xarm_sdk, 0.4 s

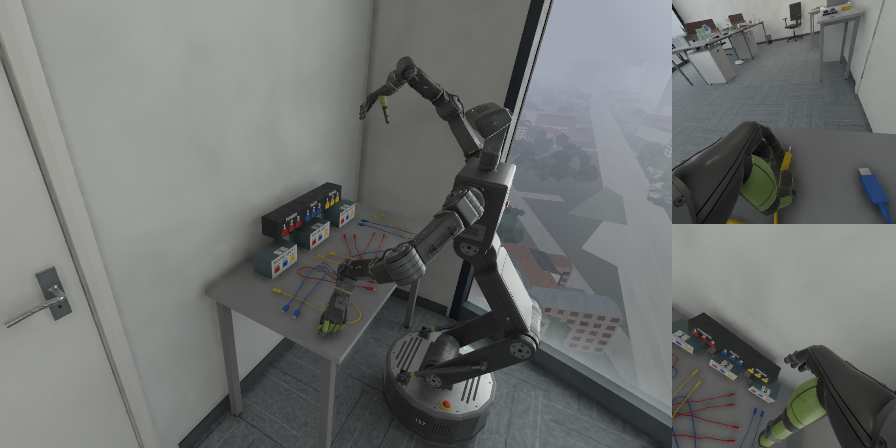R 492 -50 1347, 0 0 -100, 100 0 0, 96, tips 15 -12 123, 21 106 124, 4 106 125, -13 107 122, -28 104 102. L 357 543 751, 35 20 -91, 50 -87 0, 11, tips 17 -28 106, 18 -66 108, 6 -43 74, -10 -41 65, -22 -39 60. Base. Camera -91 1297 1609, 43 -78 -46, -86 -50 5
right.set_servo_cartesian([492.2, -49.7, 1346.9, -179.9, 0.1, 90.1])
right.set_gripper_position(850)
right.move_thumb(14.9, -12.0, 123.1)
right.move_index(21.1, 105.6, 124.2)
right.move_middle(3.9, 106.3, 125.3)
right.move_ring(-12.5, 106.7, 121.6)
right.move_little(-28.2, 104.4, 102.2)
left.set_servo_cartesian([357.1, 542.5, 751.0, 179.8, -23.9, 29.9])
left.set_gripper_position(100)
left.move_thumb(17.4, -28.3, 106.2)
left.move_index(17.6, -66.0, 107.6)
left.move_middle(6.5, -43.2, 73.7)
left.move_ring(-10.0, -40.8, 65.4)
left.move_little(-21.5, -38.7, 59.5)
base.move(0.0, 0.0, 0.0)

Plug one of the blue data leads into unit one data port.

left.set_servo_cartesian([351.7, 534.9, 774.6, 179.8, -24.0, 29.9])
left.set_gripper_position(104)
left.move_thumb(17.4, -28.0, 106.0)
left.move_index(17.6, -66.0, 107.5)
left.move_middle(6.5, -43.6, 73.4)
left.move_ring(-10.0, -40.6, 65.4)
left.move_little(-21.0, -38.8, 59.1)
base.move(-0.1, 0.0, 0.0)
